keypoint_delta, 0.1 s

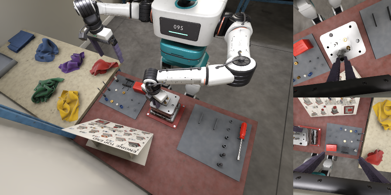R -272 507 536, 0 100 0, -88 0 48, 128. L -47 695 320, 0 100 0, 72 0 -69, 15. Base. Camera 866, -13 88 47, 99 15 0

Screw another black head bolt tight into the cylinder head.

R500500500 L500503500509500515492500485 B500500500
